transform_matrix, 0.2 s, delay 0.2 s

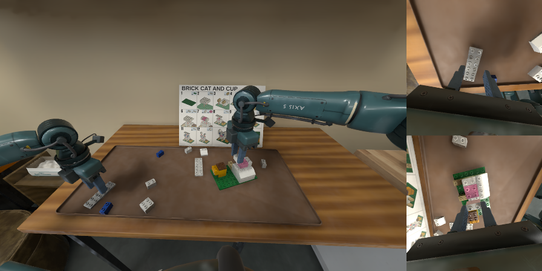R 487 -51 105, 0 -1 -100, -88 -47 1, 30. L 327 399 51, 0 0 -100, -19 -98 0, 42. Base. Camera 116 14 441, 81 13 -57, 16 -99 0
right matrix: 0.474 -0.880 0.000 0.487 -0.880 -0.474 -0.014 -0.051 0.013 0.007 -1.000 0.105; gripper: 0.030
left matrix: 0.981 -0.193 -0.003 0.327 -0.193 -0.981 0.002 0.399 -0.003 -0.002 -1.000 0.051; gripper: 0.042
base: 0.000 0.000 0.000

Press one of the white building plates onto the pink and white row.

right matrix: 0.467 -0.884 -0.003 0.487 -0.884 -0.467 0.003 -0.051 -0.004 0.001 -1.000 0.092; gripper: 0.000
left matrix: 0.981 -0.193 -0.003 0.327 -0.193 -0.981 0.002 0.404 -0.003 -0.002 -1.000 0.033
